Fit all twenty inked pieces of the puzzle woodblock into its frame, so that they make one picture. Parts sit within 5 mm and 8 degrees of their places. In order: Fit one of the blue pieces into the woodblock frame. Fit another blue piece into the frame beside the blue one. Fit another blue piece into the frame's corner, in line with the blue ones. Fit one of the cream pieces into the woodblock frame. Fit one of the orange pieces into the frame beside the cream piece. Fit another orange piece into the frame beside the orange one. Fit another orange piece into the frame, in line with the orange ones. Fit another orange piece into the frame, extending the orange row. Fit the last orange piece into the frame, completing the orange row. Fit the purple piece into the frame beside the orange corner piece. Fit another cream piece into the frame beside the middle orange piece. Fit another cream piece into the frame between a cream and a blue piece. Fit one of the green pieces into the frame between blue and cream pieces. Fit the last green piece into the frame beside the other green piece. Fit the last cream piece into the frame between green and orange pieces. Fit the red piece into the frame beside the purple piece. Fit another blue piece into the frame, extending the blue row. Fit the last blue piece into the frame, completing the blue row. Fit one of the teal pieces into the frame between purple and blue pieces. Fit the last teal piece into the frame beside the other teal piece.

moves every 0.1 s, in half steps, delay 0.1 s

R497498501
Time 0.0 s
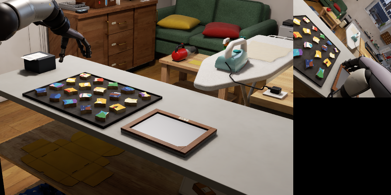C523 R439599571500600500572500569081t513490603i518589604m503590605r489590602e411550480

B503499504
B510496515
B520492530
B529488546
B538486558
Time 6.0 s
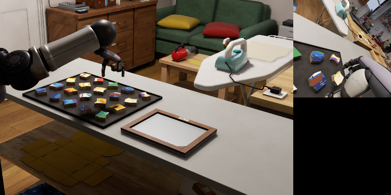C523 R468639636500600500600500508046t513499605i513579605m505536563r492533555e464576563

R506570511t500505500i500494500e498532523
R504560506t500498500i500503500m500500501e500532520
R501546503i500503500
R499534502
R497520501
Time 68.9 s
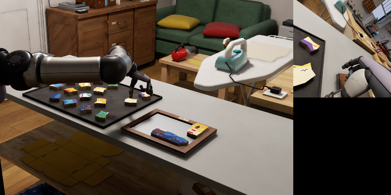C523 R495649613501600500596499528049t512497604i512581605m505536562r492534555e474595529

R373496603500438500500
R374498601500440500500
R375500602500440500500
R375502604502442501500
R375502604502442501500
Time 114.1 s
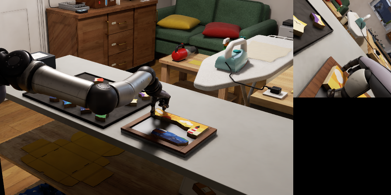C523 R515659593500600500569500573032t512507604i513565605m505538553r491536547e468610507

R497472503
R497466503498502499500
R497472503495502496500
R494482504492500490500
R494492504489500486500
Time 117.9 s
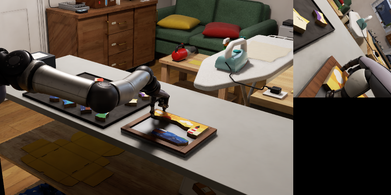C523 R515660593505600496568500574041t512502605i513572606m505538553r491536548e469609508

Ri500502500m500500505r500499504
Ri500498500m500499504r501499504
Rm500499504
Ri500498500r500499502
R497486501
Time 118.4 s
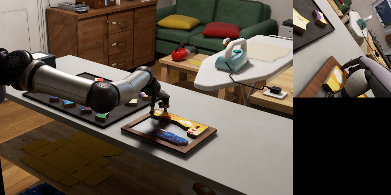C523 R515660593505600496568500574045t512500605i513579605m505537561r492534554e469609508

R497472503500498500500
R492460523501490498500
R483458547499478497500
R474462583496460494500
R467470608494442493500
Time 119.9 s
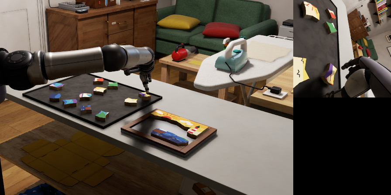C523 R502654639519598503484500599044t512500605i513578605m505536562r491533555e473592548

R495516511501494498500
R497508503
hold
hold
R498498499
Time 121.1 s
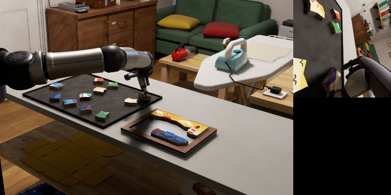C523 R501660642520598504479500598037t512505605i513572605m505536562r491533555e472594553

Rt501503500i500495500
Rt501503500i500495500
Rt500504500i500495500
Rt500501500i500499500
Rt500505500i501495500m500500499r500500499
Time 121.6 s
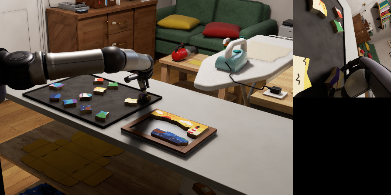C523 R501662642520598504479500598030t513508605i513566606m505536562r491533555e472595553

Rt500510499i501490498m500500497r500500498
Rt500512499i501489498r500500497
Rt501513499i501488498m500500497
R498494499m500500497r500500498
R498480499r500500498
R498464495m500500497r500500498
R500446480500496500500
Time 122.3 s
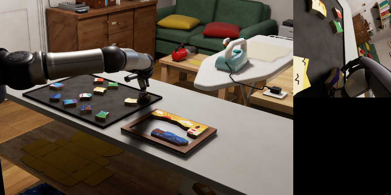C523 R501660642520598504479500598029t513509605i513564605m505537557r491534551e472595553

R504440456500490500500m500500497r500501498
R509444421500482500500
R512454389500474500500
R516468367500468500500m500501499r500501498
R518478357500464500500
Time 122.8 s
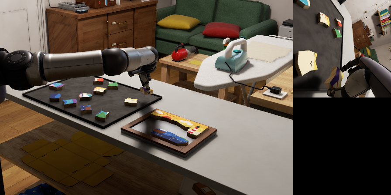C523 R503650629520598507468500595029t513509605i513564605m505537554r491535549e474592541

R517490359500462500500
R516496367500464500500
R513504379499466502500
R513506392499472502500
R511512406497476501500
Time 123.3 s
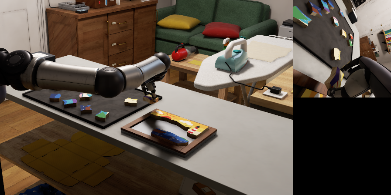C523 R507648601518598512445499584029t513509605i513564605m505538553r491535547e473601518

R510514419498482499500
R508518433498486499500e487514466
R506520448500490500500
R502524466
R501522483
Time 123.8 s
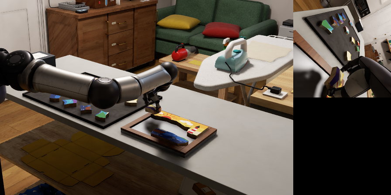C523 R509652585516598514436500577029t513509605i513564605m505538553r491535547e470606509

hold
R498506499
hold
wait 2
R497500501498498499500
R497502503
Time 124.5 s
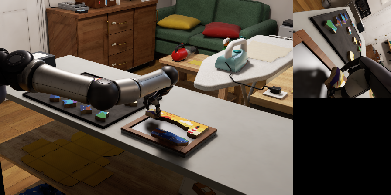C523 R509654584516598514435500576029t513509605i513564605m505538553r491535547e469607508

R497504503
R497506503500498500500
R497506501
R499508502
R501510503
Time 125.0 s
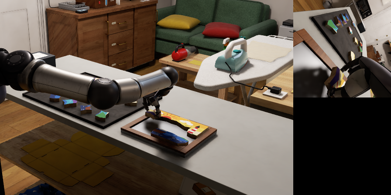C523 R508656584516598513434500575029t513509605i513564605m505538553r491535547e469606509

R501510503
R501510503
R499510502
R497512503
R494510504
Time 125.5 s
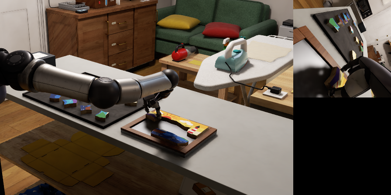C523 R509658584516598513434500575029t513509605i513564605m505538553r491535547e470606510

R496508505
R497504503
R497502501
R497502501
hold
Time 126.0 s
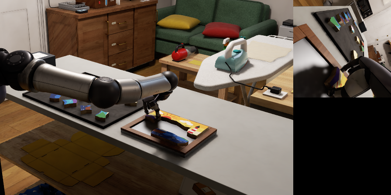C523 R509660585516598514434500575029t513509605i513564605m505538553r491535547e470606510

hold
Rt500509499i500492499r500501500
Rt500503500i500498500r500501500
Rt500499500i500501500r500499500
Rt500498500i500503500r500499500
Rt500497500i500504500
Rt500496500i500506500
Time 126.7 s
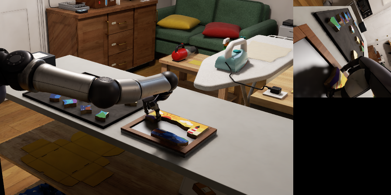C523 R508660585516598514434500575032t513506605i513565605m505538553r491535547e470606510

Rt500491500i501515500m500499504r500499504
Rt500495500i501516500m500499506r500498505
Ri501514499m500499506r500499505
Rt500501500i501508499m500500505r500500505
R497494501i500498500
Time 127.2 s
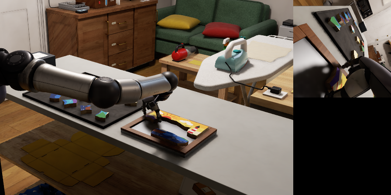C523 R509660585516598514434500575047t513500605i513583605m505536559r491533552e470606510

R497480501500502500500i499495501
R492466507500508500500i499494501m500500501
R475456526499524502500
R456456550499540502500
R440464570497560503500
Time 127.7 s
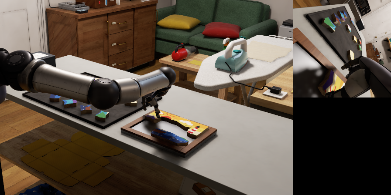C523 R507655587516598512440500580044t513500605i513578606m505536562r491534555e469606509

R434472580496574505500
R431480581498582505500
R434484580501584507500
R436488574503584508500
R439490572503584508500
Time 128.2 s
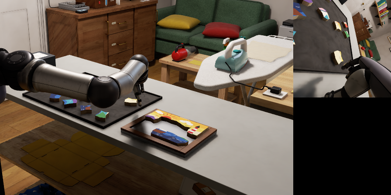C523 R493650603516599500490501599044t513500605i513578606m505536562r491534555e469605508

R443492569504586506500
R446496566504586506500
R447496564504586506500
R448498562504586506500
R447498564506586505500
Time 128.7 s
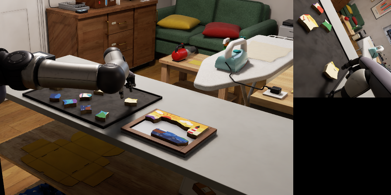C523 R482649617510599494549501587044t513500605i513578606m505536562r491534555e473599522

R447498564507586503500
R447498564507586503500
R445500563505586502500
R443502564507586503500
R439504567508584501500e449492637
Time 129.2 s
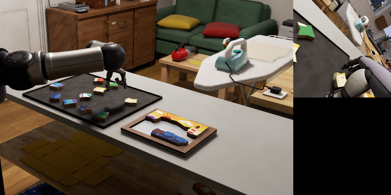C523 R471650630503600494591500542044t513500605i513578606m505536562r491534555e473591549

R438506571508584501500e438504634
R435510572506580501500e427512629
R436512570506574501500e421520618
R440514565505562498500
R448518553505550498500
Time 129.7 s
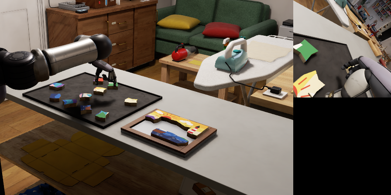C523 R458652645499600498599500485044t513500605i513578606m505536562r491534555e459591577

R460520541503538499500
R473522527503526499500
R485522515
R491516505503506499500
hold
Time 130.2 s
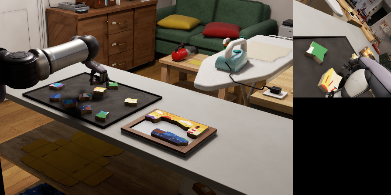C523 R451657653500600500593500463044t513500605i513578606m505536562r491534555e447596590

hold
R498498499500500500500
hold
hold
hold
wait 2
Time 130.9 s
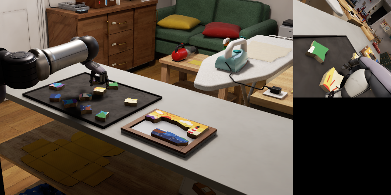C523 R451657653500600500593500462044t513500605i513578606m505536562r491534555e447597590

R499496497
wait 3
R496500498i500501500
R496508498t500504500i500497500
R496518498
R498524499
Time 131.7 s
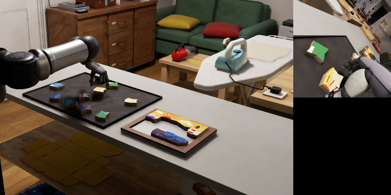C523 R451657653500600500593500462043t513501605i513578606m505536562r491534555e447597590

R498524499t500503500i500497500
R498516499t500503500i500497500
Rt500503500i500497500
Rt500503500i500497500
Rt500503500i500497500
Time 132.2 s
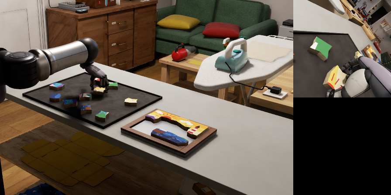C523 R451662653500600500593500462036t513506605i513573606m505536562r491534555e446598590

Rt500503500i500496500
Rt500503500i500496500
Rt500504500i500496500
Rt500504500i500495500
Rt500501500i500498500
R498496499t500505499i500494499m500500499r500500499
R498482499t501510499i501490499m500500497r500500497
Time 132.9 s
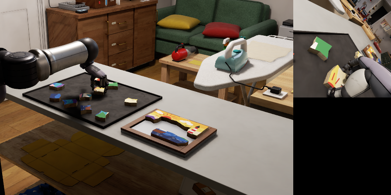C523 R451662653500600500593500462029t513510605i513567606m505536562r491534555e446598590

R500464496t500512499i501490499
R513446480500502500500t500513498i501488498m500500497
R533440460500504500500m500500497r500500498e537450466
R562446431500510500500r500500498e557442442
R583456408500514500500m500500497r500500498e571450420
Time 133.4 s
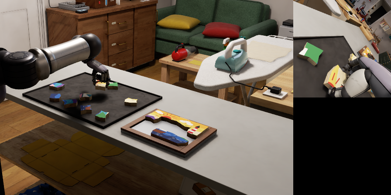C523 R455653649500600500592500461027t512511604i512566605m505536557r491534552e449594588

R598468388500516500500t501513499r500501498e581466398
R604476380500518500500e579482387
R608482377498520499500m500500498r500501498e569492384
R608486375498524499500e560504386
R610490376498524499500e550510384
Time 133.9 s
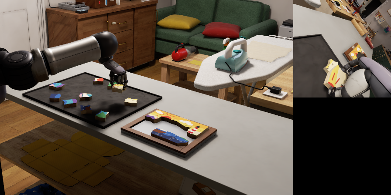C523 R476648626500600501586500450027t512511605i512566605m505536554r491535549e465586567

R610494376500524500500m500501499r500501499e541516385
R609496378500524500500e532526385
R609500378498524499500
R606502381498524499500
R601506387498522499500
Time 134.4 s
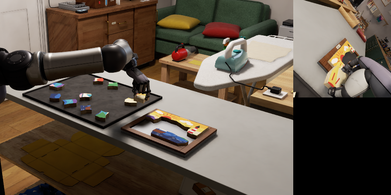C523 R500647600500600500576500435028t512511605i512566605m505537553r491536547e473590543

R592508397500518500500
R584510406500514500500
R574512419501512498500
R563514427499510497500
R552516442
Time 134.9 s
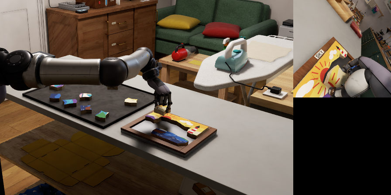C523 R518649579499600501568501426028t512511605i512566605m505537553r491536547e474596527

R543518453498506499500
R527522468
R515522481
R506516492
hold
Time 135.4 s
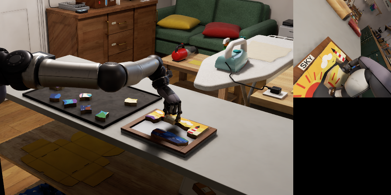C523 R526654571500600500565500424028t512511605i512566605m505537553r491536547e474599523

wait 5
R497498501
hold
hold
hold
R497500501502502501500
R497502501
R497504501
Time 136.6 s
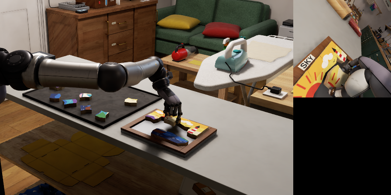C523 R526655571500600500565500424028t512511605i512566605m505537553r491536547e474599523

R497506501
R497506501
R499508502
R501508503
R503510503
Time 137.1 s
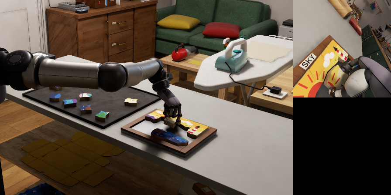C523 R526656571499600501565501424028t512511605i512566605m505537553r491536547e474599524

R501510503
R499512502
R498510499
R498510499
R498506499
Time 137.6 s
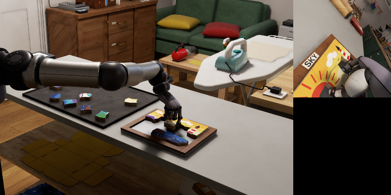C523 R527659571499600501565501424028t512511605i512566605m505537553r491536547e474598525

R497504501
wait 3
Rt501507499i501493499
Rt500501500i500499500
Rt500499500i500501500
Rt500497500i500503500
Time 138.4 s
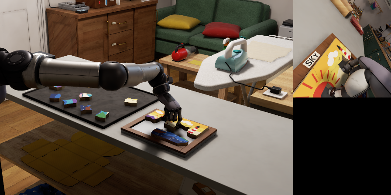C523 R527660571499600501565501424029t512510605i512567605m505537553r491536547e474598525

Rt500496500i500503500
Rt500493500i500507500m500500502r500499502
Rt500490500i500511500m500500505r500499504
Rr500498505
Rm500500505r500499505
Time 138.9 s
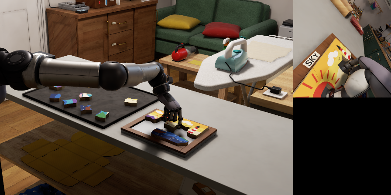C523 R527660571499600501565501424043t512501605i512577605m505537556r491535550e474598525

Rm500500504r500499504
R498492499m500499504
R497478501
R485464509500496500500
R463458525500490500500
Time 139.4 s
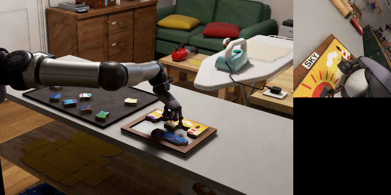C523 R527658572499600501565501424047t512498605i512580605m505536562r491534555e474598525

R434460545500482500500
R408466564498474499500
R390472580498466499500
R377478588500458500500
R371484591500450500500
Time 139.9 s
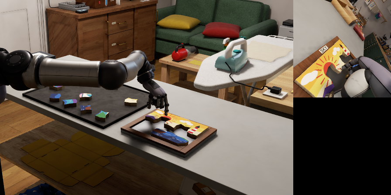C523 R511651583500600500577500436047t512498605i512580605m505536562r491534555e474597525

R367488592500444500500
R366492593500442500500e501478557
R366496593500440500500
R366498593499440502500
R366500593499440502500
